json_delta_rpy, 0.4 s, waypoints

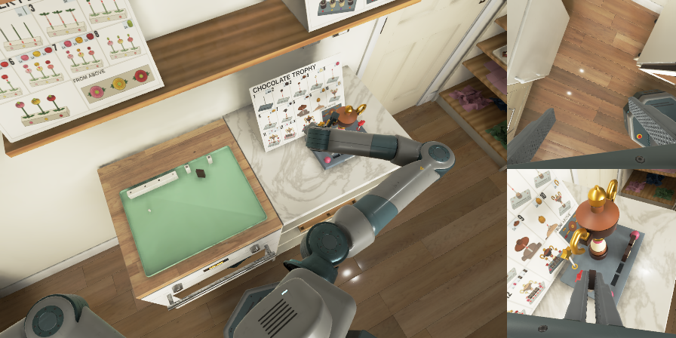R 235 -696 1029, 0 -60 -80, -97 19 -15, 11. L 560 554 1072, 0 0 -100, 0 -100 0, 128. Base. Camera 119 8 2063, 25 -38 -89, -85 -52 -2

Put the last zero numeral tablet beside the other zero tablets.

{"right": {"position": {"x": -65.1, "y": -37.6, "z": -46.9}, "rotation": {"roll": -0.8, "pitch": -1.0, "yaw": -19.9}, "grip": 0.06}, "left": {"position": {"x": 0.1, "y": 0.1, "z": -0.3}, "rotation": {"roll": 0.0, "pitch": -0.1, "yaw": 0.0}}, "base": {"forward": 0.1, "left": 0.0, "turn_left": 0.0}}
